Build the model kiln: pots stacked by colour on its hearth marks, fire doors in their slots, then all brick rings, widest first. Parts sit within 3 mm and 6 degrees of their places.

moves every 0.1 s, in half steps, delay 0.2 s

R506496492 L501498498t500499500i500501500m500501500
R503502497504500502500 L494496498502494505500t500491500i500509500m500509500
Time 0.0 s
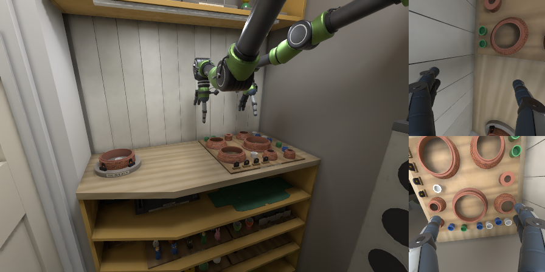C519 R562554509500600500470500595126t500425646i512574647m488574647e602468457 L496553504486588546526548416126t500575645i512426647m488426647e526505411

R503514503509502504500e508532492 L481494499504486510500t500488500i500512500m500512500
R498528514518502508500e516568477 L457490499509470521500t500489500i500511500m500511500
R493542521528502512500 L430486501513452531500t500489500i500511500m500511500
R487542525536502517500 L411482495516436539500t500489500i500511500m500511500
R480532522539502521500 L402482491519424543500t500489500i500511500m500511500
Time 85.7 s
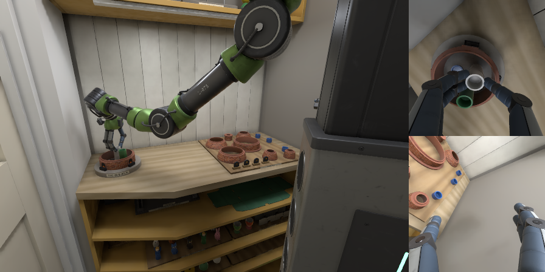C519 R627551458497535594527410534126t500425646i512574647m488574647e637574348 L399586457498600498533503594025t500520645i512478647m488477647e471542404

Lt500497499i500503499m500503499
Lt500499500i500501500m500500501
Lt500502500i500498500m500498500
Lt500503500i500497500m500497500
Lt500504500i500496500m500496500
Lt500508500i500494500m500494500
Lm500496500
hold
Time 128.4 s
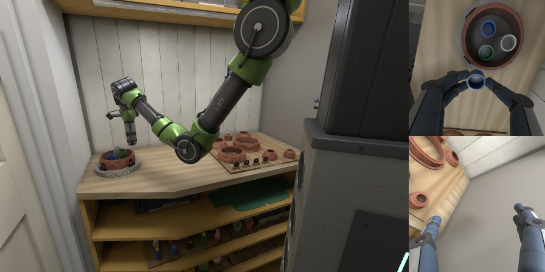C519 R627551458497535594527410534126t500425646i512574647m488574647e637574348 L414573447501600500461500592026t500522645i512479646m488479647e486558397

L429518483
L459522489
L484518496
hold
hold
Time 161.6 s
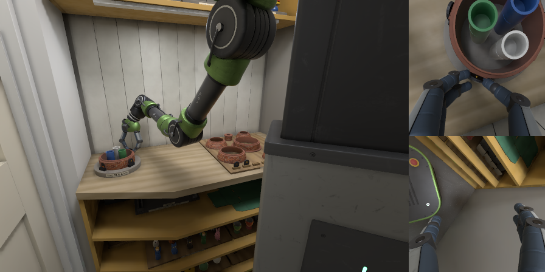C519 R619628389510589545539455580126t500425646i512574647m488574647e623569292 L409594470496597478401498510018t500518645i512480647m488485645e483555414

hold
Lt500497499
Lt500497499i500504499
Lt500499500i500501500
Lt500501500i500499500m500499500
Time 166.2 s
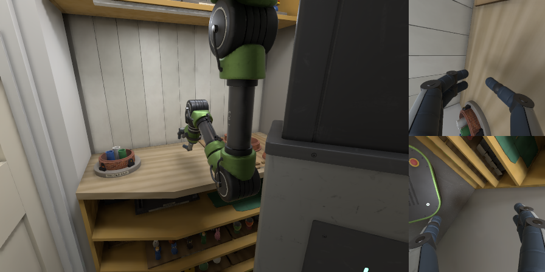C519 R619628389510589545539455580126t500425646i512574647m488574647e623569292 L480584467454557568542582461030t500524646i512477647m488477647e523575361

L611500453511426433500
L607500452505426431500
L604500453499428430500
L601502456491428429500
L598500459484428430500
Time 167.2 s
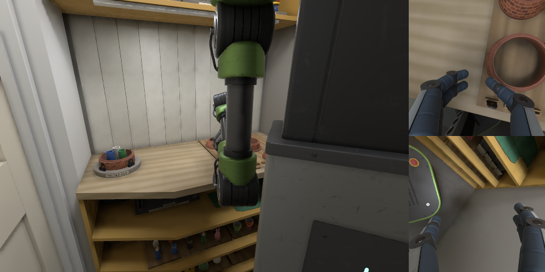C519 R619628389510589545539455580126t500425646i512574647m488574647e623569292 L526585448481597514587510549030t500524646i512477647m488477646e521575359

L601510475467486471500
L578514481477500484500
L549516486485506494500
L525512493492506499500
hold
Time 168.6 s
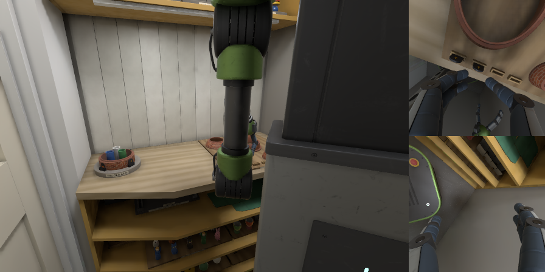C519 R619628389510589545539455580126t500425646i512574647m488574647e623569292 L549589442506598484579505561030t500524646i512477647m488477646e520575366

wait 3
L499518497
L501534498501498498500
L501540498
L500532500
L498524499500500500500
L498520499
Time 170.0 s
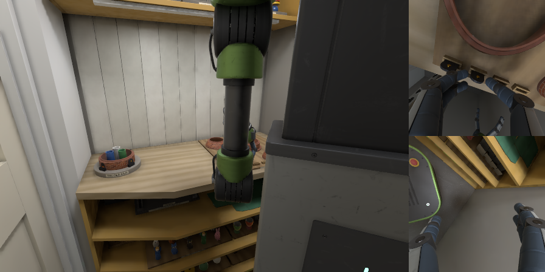C519 R619628389510589545539455580126t500425646i512574647m488574647e623569292 L550598442506598484579505561030t500524646i512477647m488477646e520575361

Lt500494500i500505500m500504500
Li500506500m500505500
Lt500494500
Lt500496500i500505500m500505500
Lt500497499i500502499m500501500
Lt500494498i500505498m500502499
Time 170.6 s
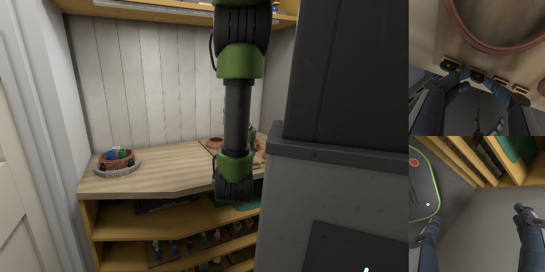C519 R619628389510589545539455580126t500425646i512574647m488574647e623569292 L550598442506598484579505561021t500519646i512481647m488482647e520575361

L498496499
L498482499t500494498i500507498m500502499
L498464499503500499500
L490438498512496498500
L474420500524494499500
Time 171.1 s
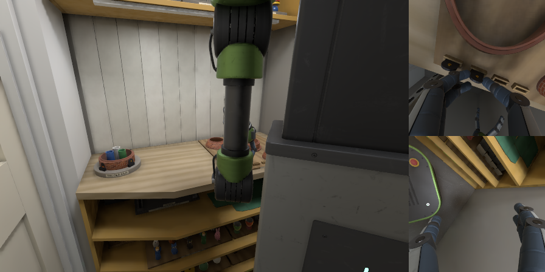C519 R619628389510589545539455580126t500425646i512574647m488574647e623569292 L549594442507599485579504561018t500517646i512480647m488484646e520575362

L437412506534490506500
L404420516539490516500
L380440536540498530500
L372462557537510546500
L367480568531526561500
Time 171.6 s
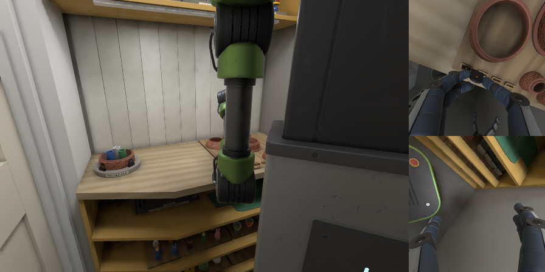C519 R619628389510589545539455580126t500425646i512574647m488574647e623569292 L535579445500600508576495565018t500517646i512480647m488484645e521575360

L364490564524538573500
L361492546516548581500
L356494522507554586500
L352492501497556585500
L348492486488554586500
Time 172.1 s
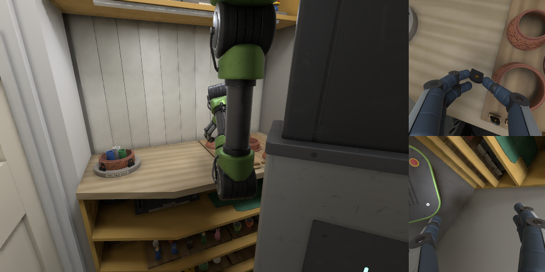C519 R619628389510589545539455580126t500425646i512574647m488574647e623569292 L504575457457585531586527544018t500517646i512480647m488485645e522575364

L346492479478552582500
L346494479472550577500
L345494480463550571500
L344494484459550567500
L342492488454550563500
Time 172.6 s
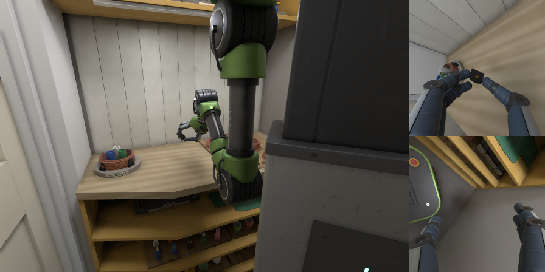C519 R619628389510589545539455580126t500425646i512574647m488574647e623569292 L471573454430556544564577504018t500517646i512480647m488485645e524575361

L341492492447550558500
L341492496441550553500
L340490500435550546500
L340488504430552538500
L338488508423552528500
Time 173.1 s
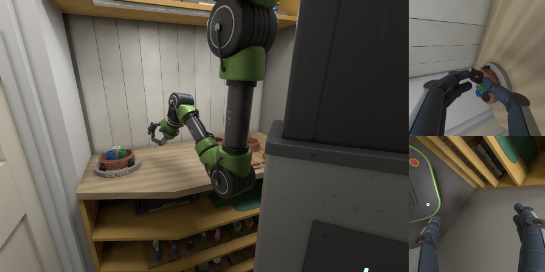C519 R619628389510589545539455580126t500425646i512574647m488574647e623569292 L436571453428544553520587455018t500517645i512480647m488485645e518575373

L337488510419552518500
L339490512417550506500
L340500513421544493500
L344514515429532479500
L366536513440520468500
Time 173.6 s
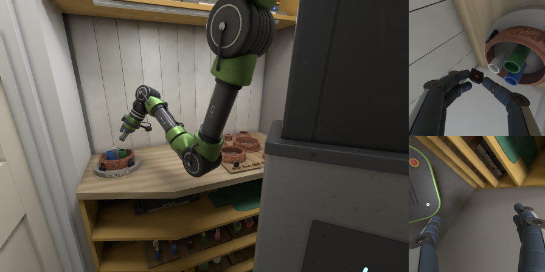C519 R619628389510589545539455580126t500425646i512574647m488574647e623569292 L402570456442566547485548414018t500517645i512480647m488485645e492567395

L391558511449508461500
L423570509455502457500
L452568506458500454500
L475554503464500457500
L491532501471500462500
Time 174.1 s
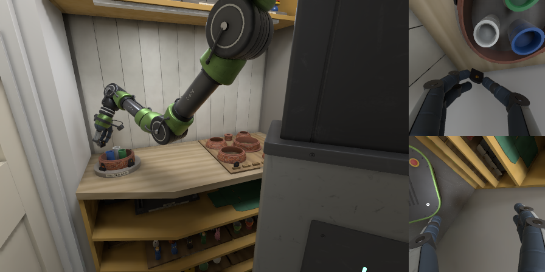C519 R619628389510589545539455580126t500425646i512574647m488574647e623569292 L379582458469593520486516402018t500517645i512480647m488485645e466544412

L498512499479500472500t500496499
L503500499487500484500
L503496497
hold
hold
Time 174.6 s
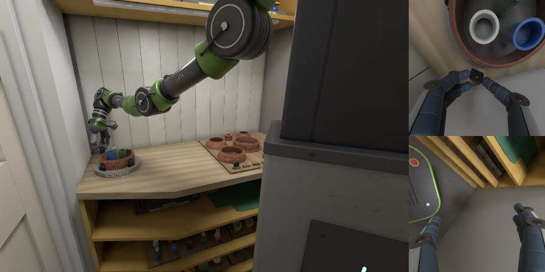C519 R619628389510589545539455580126t500425646i512574647m488574647e623569292 L378587458488599505488503401018t500517646i512480647m488485645e456526420

hold
hold
hold
L503496497
L504496495
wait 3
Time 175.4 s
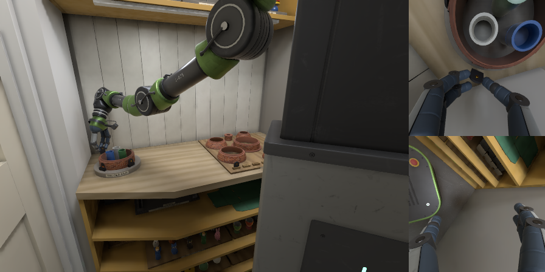C519 R619628389510589545539455580126t500425646i512574647m488574647e623569292 L379587458488599505488503401018t500517646i512480647m488485645e456527419

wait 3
L506502496503498499500
L509508493503494497500
L512512492503494497500
L509514493503494497500
L507516494
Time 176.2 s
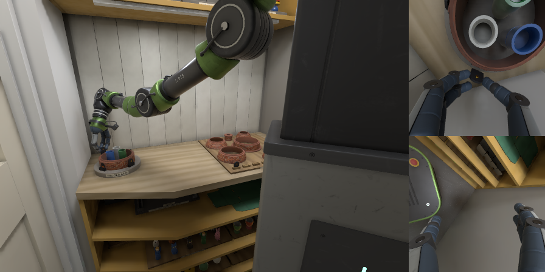C519 R619628389510589545539455580126t500425646i512574647m488574647e623569292 L380588457489599506490505401018t500517646i512480647m488485645e456528419

L504518495
L503518497
L503518499
L503514499
L503512499
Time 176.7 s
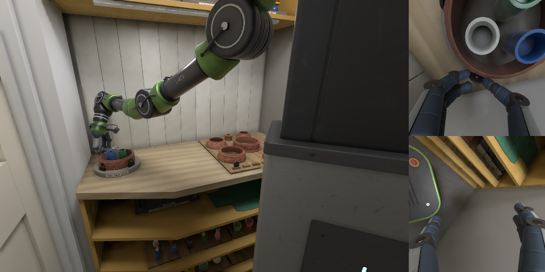C519 R619628389510589545539455580126t500425646i512574647m488574647e623569292 L380592457490599507492506401018t500518646i512480647m488485645e456528418

hold
Lt500497499
hold
L502498496
hold
Lt500497499i500505498
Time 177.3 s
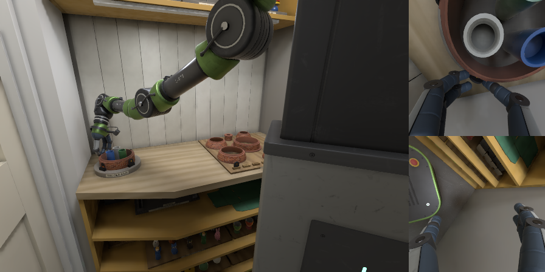C519 R619628389510589545539455580126t500425646i512574647m488574647e623569292 L380594457490599507491506401018t500518646i512480647m488485645e456528419

Lt500499500i500502500
Lt500501500i500499500m500499500
Lt500502500i500498500m500497500
Lt500504500i500497500m500496500
Li500497500
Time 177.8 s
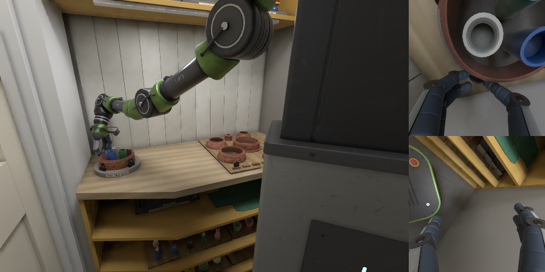C519 R619628389510589545539455580126t500425646i512574647m488574647e623569292 L380594457490599507491506401021t500519646i512479647m488484645e456528418

Lt500503500i500498500
Li500500499m500498501
L500498500m500498501
L490496502m500498501
L481496503i500501500
L483494493m500499500
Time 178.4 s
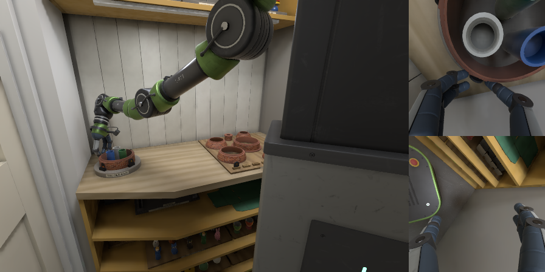C519 R619628389510589545539455580126t500425646i512574647m488574647e623569292 L380594457490599507491506401027t500523646i512477647m488480646e455527419

L495494481m500499500
L502496479
L504496484
hold
hold
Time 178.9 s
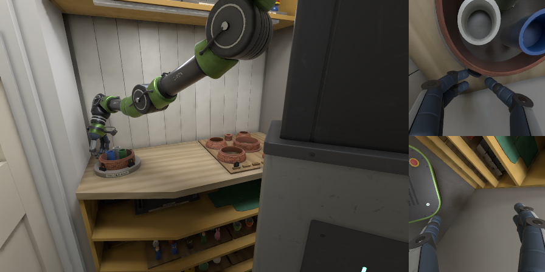C519 R619628389510589545539455580126t500425646i512574647m488574647e623569292 L378594456490599507491506401028t500523646i512478647m488478646e454526418

hold
L495480502t500501500i500499500m500499500
L488466503501500503500
L490464504508500512500
L496478498517500522500
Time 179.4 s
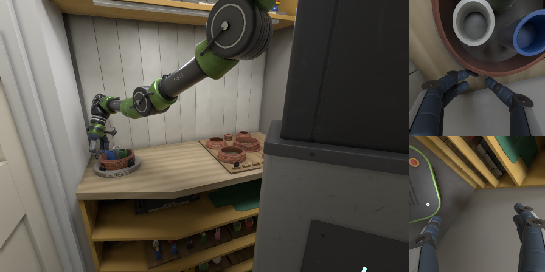C519 R619628389510589545539455580126t500425646i512574647m488574647e623569292 L377592456489599507491506401028t500523646i512478647m488478647e454525418

L504488495522500529500
L509478493526500535500
L520448493529500538500
L529418493532502544500
L552402489540498545500
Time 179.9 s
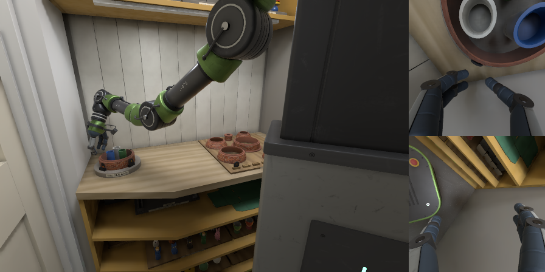C519 R619628389510589545539455580126t500425646i512574647m488574647e623569292 L377587456472594520489518402029t500524646i512477647m488477647e465545410

L585404484548492546500
L619424481559482540500
L643450480569470527500
L654478480578458511500
L658500480581448497500
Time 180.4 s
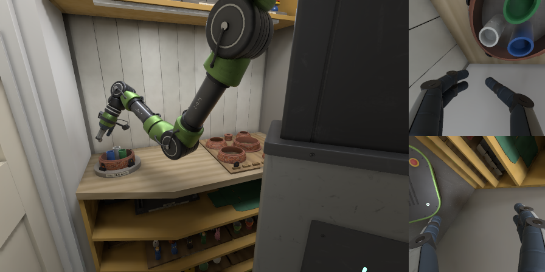C519 R619628389510589545539455580126t500425646i512574647m488574647e623569292 L395568454440565547487550414029t500524646i512477647m488477647e489566395

L656516481581444482500
L657524482577442472500
L657526482571442460500
L657528482565442454500
L655528483557444446500
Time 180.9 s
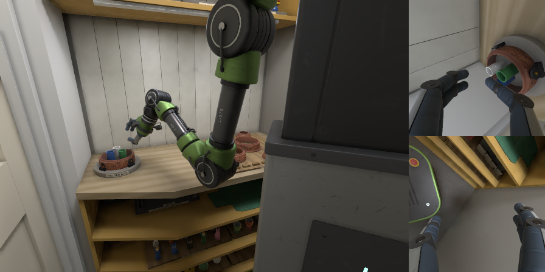C519 R619628389510589545539455580126t500425646i512574647m488574647e623569292 L425569450426544551518586453029t500524646i512477647m488477647e516575375

L655528483553444442500
L654526485546444437500
L654526485539444434500
L654526485530444428500
L654528485524444423500
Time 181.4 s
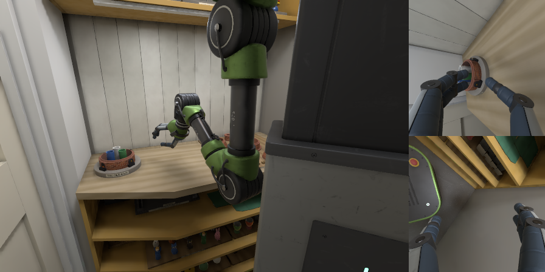C519 R619628389510589545539455580126t500425646i512574647m488574647e623569292 L459575446426556538562578506029t500524646i512477647m488477647e526575359

L651526486514442419500
L651526486504442417500
L649526487494442417500
L646526488483442417500
L646526488472450421500
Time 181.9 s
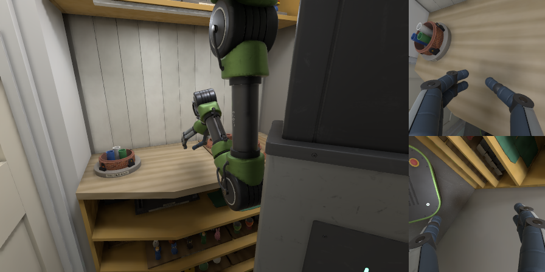C519 R619628389510589545539455580126t500425646i512574647m488574647e623569292 L492581442454586520582533547029t500524646i512477647m488477647e525574355

L648526489465462429500
L642526488465480444500
L628522489469498461500
L604518490477510477500
L575514492486516487500
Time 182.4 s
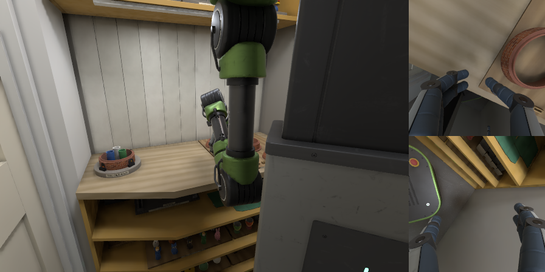C519 R619628389510589545539455580126t500425646i512574647m488574647e623569292 L524586439499600492574505567029t500524646i512477647m488477647e522575359

L547510496492514494500
L522504499497508497500
hold
hold
hold
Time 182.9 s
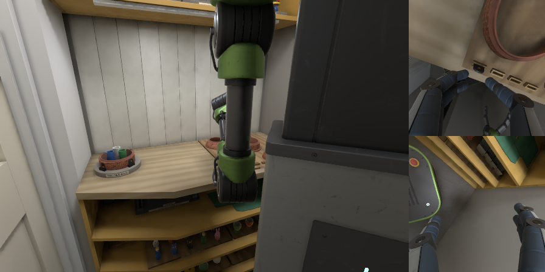C519 R619628389510589545539455580126t500425646i512574647m488574647e623569292 L537589438506598483580506560029t500524646i512477647m488477647e521575361

hold
L501500498
Lm500486501
Lm500482502
Lm500482502
Lm500482501
Lm500481499
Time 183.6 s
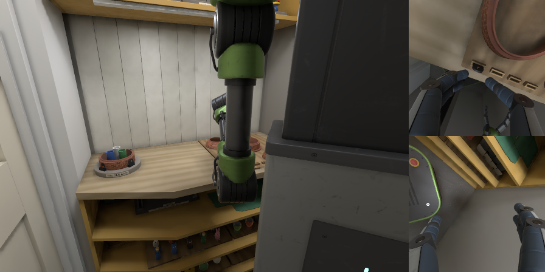C519 R619628389510589545539455580126t500425646i512574647m488574647e623569292 L537589437506598483580505560037t500524646i512477647m488462648e521575361

Lm500481498
Lm500481497
Lm500481496
Lm500482495
Lm500482494
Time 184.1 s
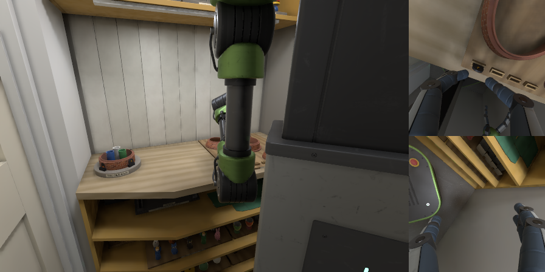C519 R619628389510589545539455580126t500425646i512574647m488574647e623569292 L537589437506598483580505560050t500524646i512477647m488436646e521575361

Lm500483493
Lm500486494
Lm500489495
Lm500492496
Lm500493496
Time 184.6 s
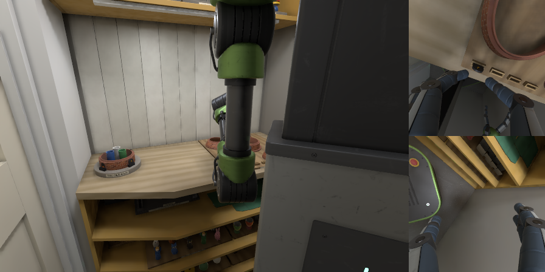C519 R619628389510589545539455580126t500425646i512574647m488574647e623569292 L537589437506598483580505560062t500524646i512477647m488412638e521575361

Lm500493496
L498500499m500494497
Lm500495497
Lm500495496
Lm500494496
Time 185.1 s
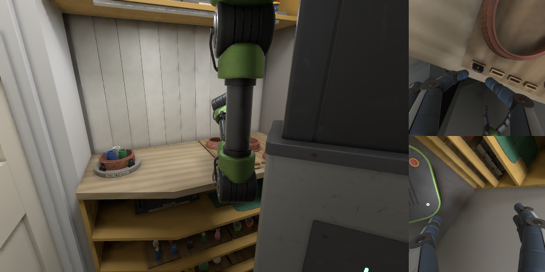C519 R619628389510589545539455580126t500425646i512574647m488574647e623569292 L537589438506598483580505560067t500524646i512477647m488402632e521575361

hold
hold
L498518499
L498536499500498500500
L499540497
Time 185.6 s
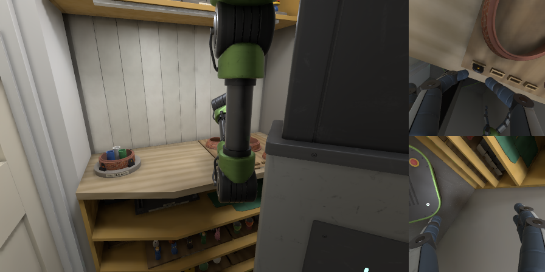C519 R619628389510589545539455580126t500425646i512574647m488574647e623569292 L537590438506598483580505560070t500524646i512477647m488396628e521575361

L501532498
L501524498
L500520500
hold
hold
